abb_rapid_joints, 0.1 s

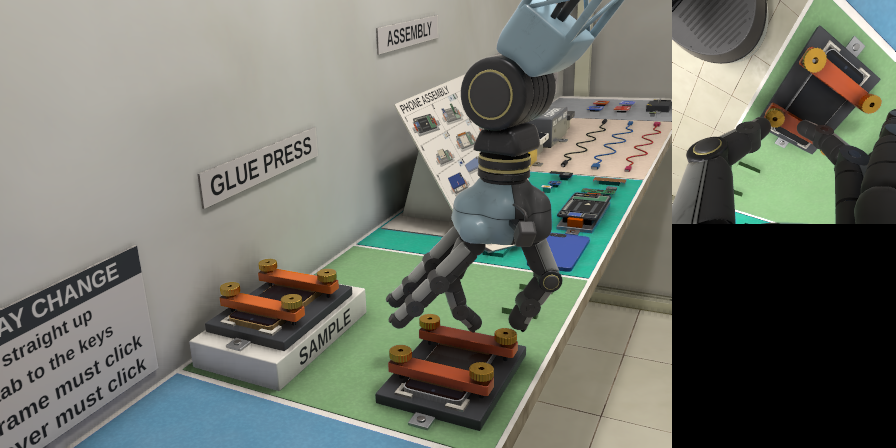R joints 7 15 15 130 -2 35 -41, 532 69 921, 1 5 -100, 63 77 5, 33, tips 0 -29 176, 30 124 158, 0 27 178, -30 123 159. Torso joints 433. Base. Camera 33 704 1334, 74 -58 -34, -64 -77 -7
MoveAbsJ [7.2,14.9,15.5,129.6,-2.0,34.9,-41.3], vmax, fine, tool0;
g_MoveTo 33.4;
Set_thumb [0.0,-29.3,175.9];
Set_index [30.3,123.6,158.0];
Set_middle [0.0,27.3,178.1];
Set_ring [-30.3,122.6,158.9];
Set_torso [432.6];
Set_base [0.0,0.0,0.0];

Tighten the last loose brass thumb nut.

MoveAbsJ [11.0,15.1,19.0,131.2,-2.4,33.3,-56.6], vmax, fine, tool0;
g_MoveTo 33.3;
Set_thumb [0.0,-29.5,175.9];
Set_index [30.3,124.7,157.3];
Set_middle [0.0,28.2,178.0];
Set_ring [-30.3,125.1,156.4];
Set_base [0.1,0.0,0.0];
